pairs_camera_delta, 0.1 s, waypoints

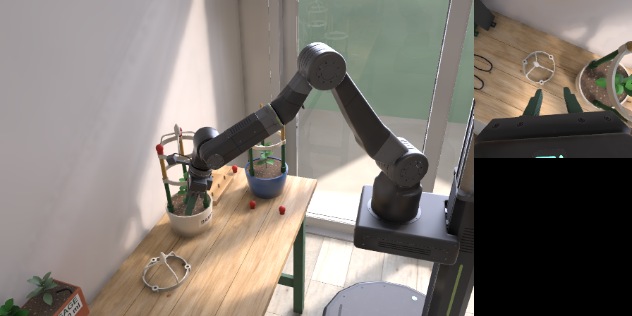R -147 146 1288, -30 84 46, -12 -51 85, 42. Base. Camera 988, -7 -85 -52

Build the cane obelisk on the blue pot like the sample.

position x=-62 y=+72 z=-19 rotation rx=-0.1 ry=+0.3 rz=+0.6 | base forward=+1 left=+0 turn_left=+0.0
